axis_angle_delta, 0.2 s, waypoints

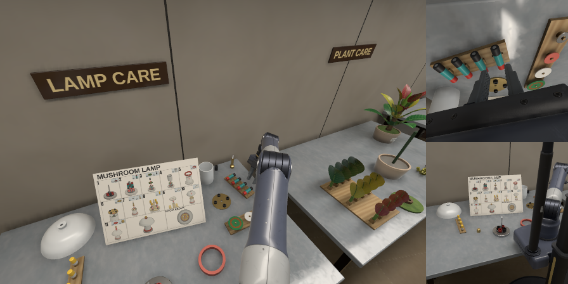R 545 -347 85, -10 40 -91, -97 -23 1, 29. Base. Head -25 34. Camera 22 115 776, 75 -34 -56, -42 -91 0

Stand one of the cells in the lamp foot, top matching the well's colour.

position: -0.2 0.0 -3.3; rotation: -0.41 -0.91 -0.03 0.4
base: 0.0 0.0 0.0
